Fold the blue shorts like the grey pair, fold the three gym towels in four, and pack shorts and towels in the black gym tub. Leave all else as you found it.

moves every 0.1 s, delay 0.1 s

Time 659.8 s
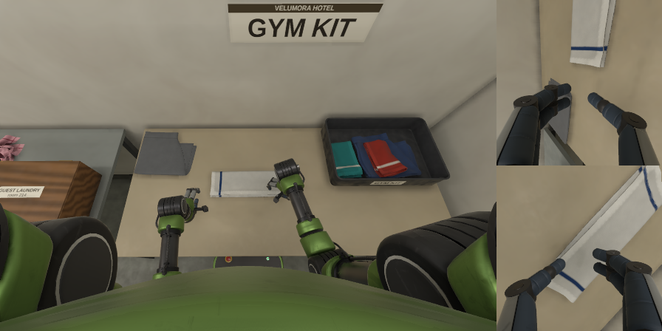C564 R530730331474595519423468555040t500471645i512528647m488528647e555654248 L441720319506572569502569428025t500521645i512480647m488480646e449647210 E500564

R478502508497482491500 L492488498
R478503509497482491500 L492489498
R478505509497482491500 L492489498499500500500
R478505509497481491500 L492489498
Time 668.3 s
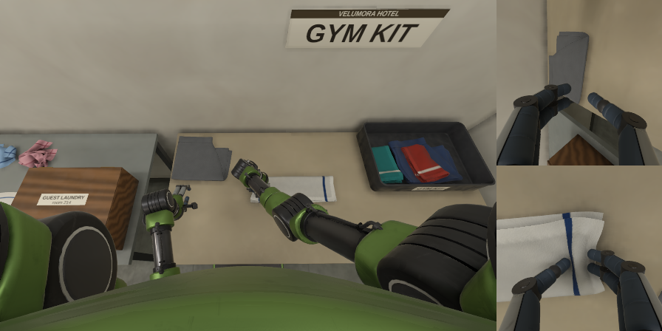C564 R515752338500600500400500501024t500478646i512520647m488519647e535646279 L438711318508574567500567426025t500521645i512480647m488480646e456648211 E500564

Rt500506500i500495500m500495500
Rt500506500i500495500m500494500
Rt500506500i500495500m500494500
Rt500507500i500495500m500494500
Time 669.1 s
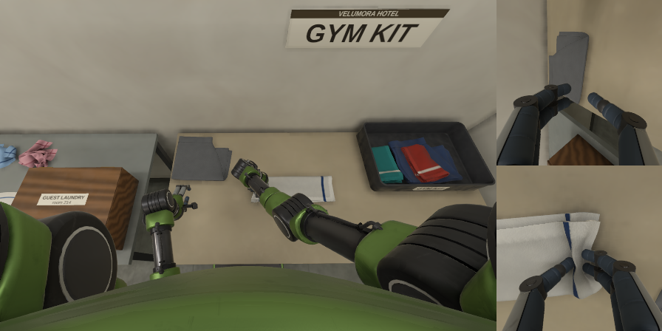C564 R515752339500600500400500501010t500485647i512512647m488511648e535646279 L438711318508574567500567426025t500521645i512480647m488480646e456648211 E500564

Ri500493499
Ri500493499
Rt500508497i500493497m500494497
R502502498t500520491i500484492m500484493
Rt500530483i500476486m500476488
R501501499t500531481i500475485m500476487
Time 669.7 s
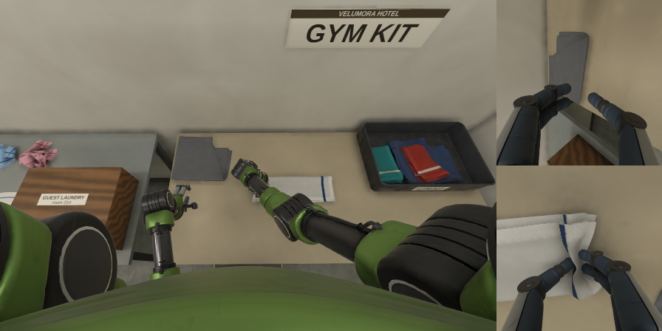C564 R515752338500600500400500501005t500486645i512507647m488509646e535646279 L438711318508574567500567426025t500521645i512480647m488480646e456648211 E500564

hold
Rt500529483
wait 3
R502499499
R505497499500500501500
R508493499500500502500
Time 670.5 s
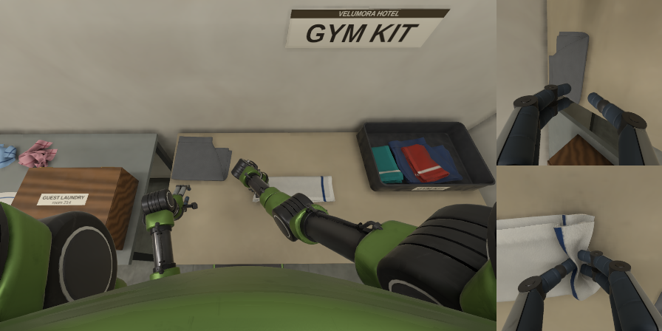C564 R515752338500600500400500501002t500487644i512506646m488507646e535646279 L438711318508574567500567426025t500521645i512480647m488480646e456648211 E500564

R511490498500500503500
R514486498500500504500
R517484498500500505500
R519482499500500505500
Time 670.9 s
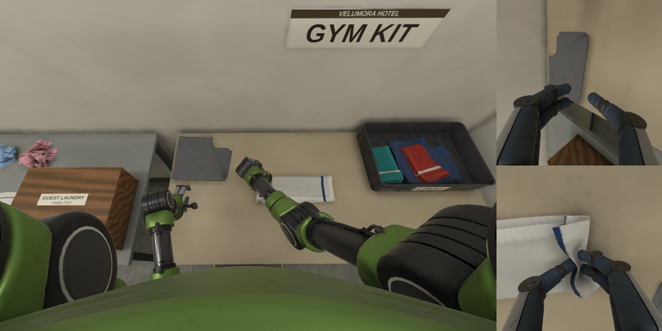C564 R519748338496600500400496501002t500488644i512506646m488507646e540649274 L438711318508574567500567426025t500521645i512480647m488480646e456648211 E500564

R520481499500500505500
R521480499500500505500
R521481499500500505500
R521481499500500506500
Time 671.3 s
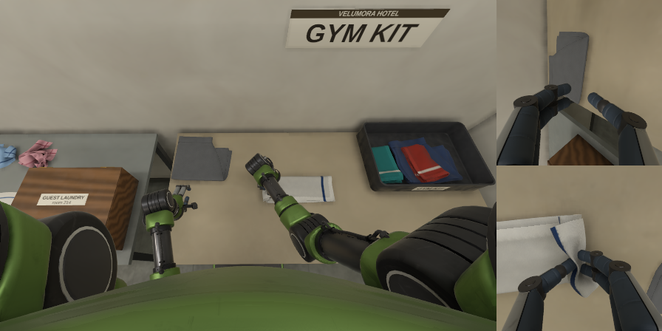C564 R525742338490599500401490501002t500488644i512506646m488507646e546652266 L438711318508574567500567426025t500521645i512480647m488480646e456648211 E500564

R521482499500500506500
R522482499500500505500
R522483499501500505500
R522484499500500505500
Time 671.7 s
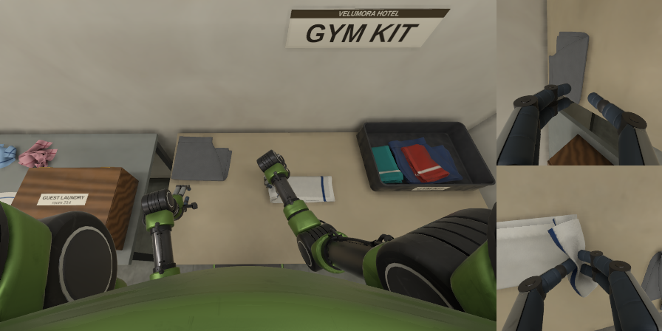C564 R532736338483599500401483501002t500488644i512506646m488507646e551654260 L438711318508574567500567426025t500521645i512480647m488480646e456648211 E500564

R522485499500500505500
R523486499500500504500
R524486499500500504500
R524486499500500504500
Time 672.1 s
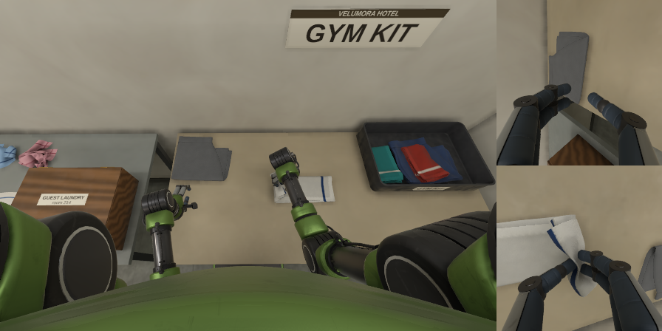C564 R540731338477597500403477501001t500488644i512506646m488507646e554654256 L438711318508574567500567426025t500521645i512480647m488480646e456648211 E500564

R524487500500500504500
R524488500501500503500
R524489499500500503500
R521490499500500503500
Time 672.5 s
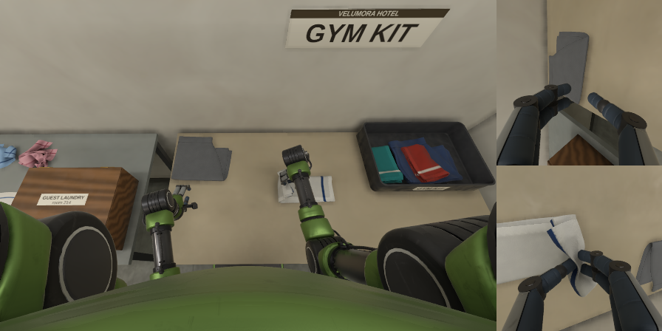C564 R548727338473596500404473501001t500488644i512506646m488507646e556655254 L438711318508574567500567426025t500521645i512480647m488480646e456648211 E500564

R518492499
R513494499500500502500
R510495499
R506497499
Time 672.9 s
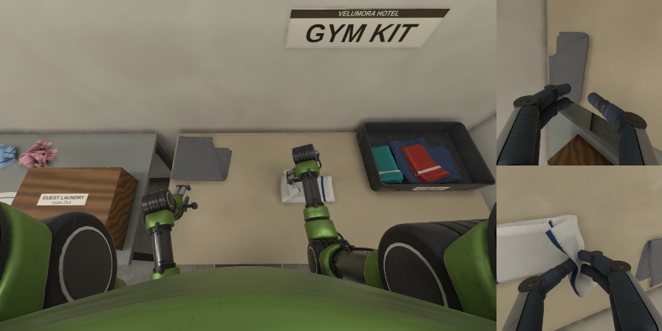C564 R553724338470595500405470501001t500488644i512506646m488507646e557655252 L438711318508574567500567426025t500521645i512480647m488480646e456648211 E500564

hold
hold
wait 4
R499499499
hold
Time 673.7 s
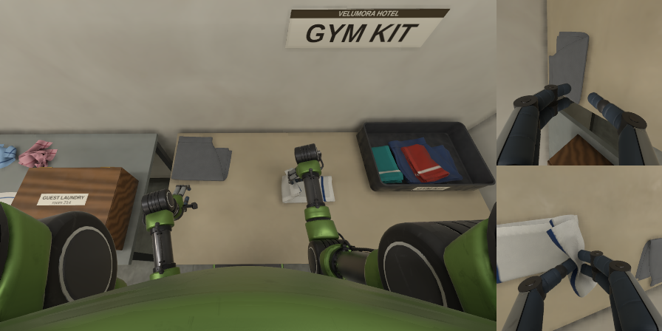C564 R555724338470595500405470501001t500488644i512506646m488507646e557655252 L438711318508574567500567426025t500521645i512480647m488480646e456648211 E500564

hold
R500499499
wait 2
R503500499
R505501499
R509502499
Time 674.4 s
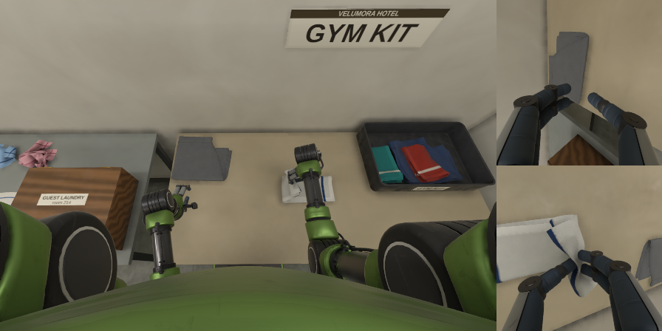C564 R555724338470595500405470501001t500488644i512506646m488507646e557655252 L438711318508574567500567426025t500521645i512480647m488480646e456648211 E500564

R511502499501500499500
R515503500501500498500
R518505499
R521507500500500498500
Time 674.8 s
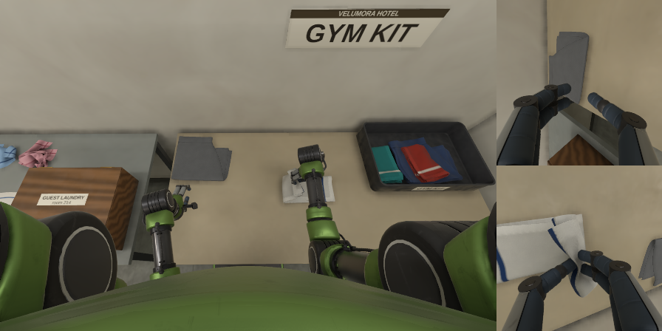C564 R559725338471596500404471501001t500488644i512506646m488507646e557655252 L438711318508574567500567426025t500521645i512480647m488480646e456648211 E500564

R522508500500500498500
R522508500500500497500
R522508499501500497500
R522509499501500497500
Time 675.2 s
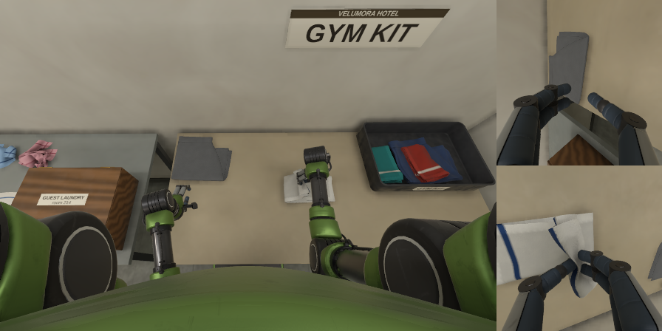C564 R566727338473596500404473501001t500488644i512506646m488507646e558655253 L438711318508574567500567426025t500521645i512480647m488480646e456648211 E500564

R522510499501500497500
R521510499500500496500
R520511499500500495500
R520512500500500494500
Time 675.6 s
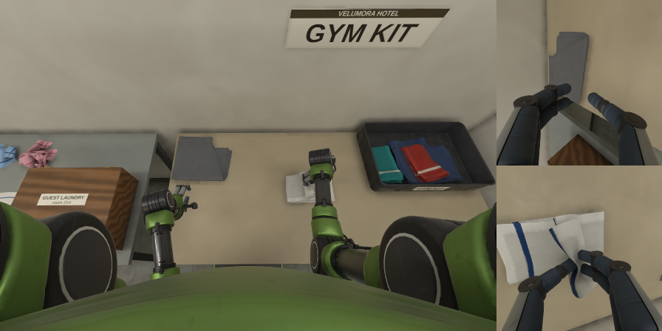C564 R574731338477597501403477501001t500488644i512506646m488507646e558655254 L438711318508574567500567426025t500521645i512480647m488480646e456648211 E500564

R519513500500500494500
R520514500500500494500
R519514499500501495500
R519514499501500495500
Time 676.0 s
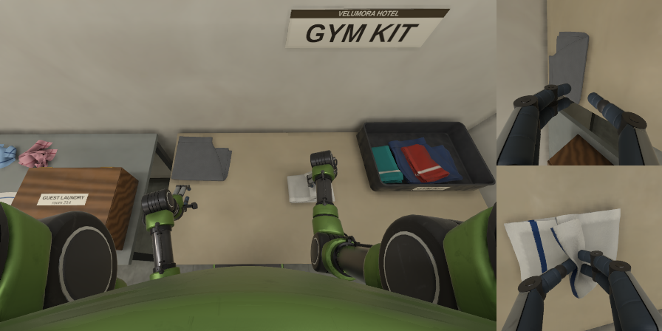C564 R581736338483599500401483501001t500488644i512506646m488507646e559655256 L438711318508574567500567426025t500521645i512480647m488480646e456648211 E500564

R519513499501500494500
R520513499501500494500
R520512499500500495500
R519511499500500495500
